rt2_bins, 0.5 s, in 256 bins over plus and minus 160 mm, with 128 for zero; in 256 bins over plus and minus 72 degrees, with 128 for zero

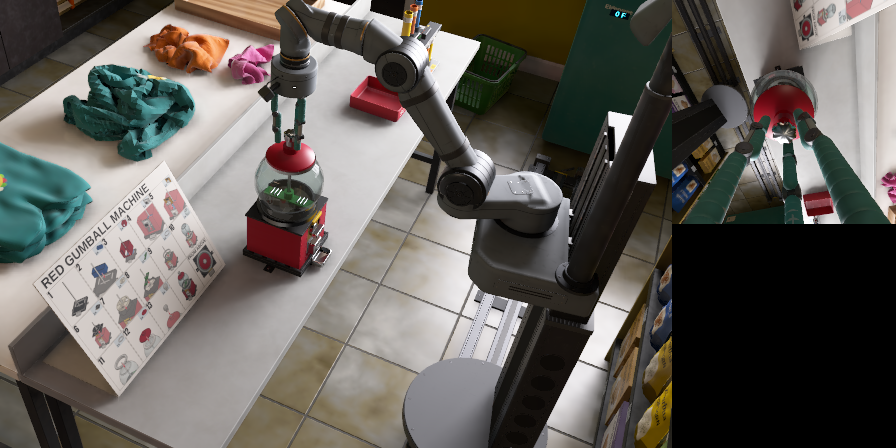R 618 -6 357, 0 0 -100, 95 31 0, 43. Base. Camera 246 1312 1362, 13 -72 -68, -96 -25 8

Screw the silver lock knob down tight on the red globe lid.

0 128 127 128 128 128 234 169 128 128 128
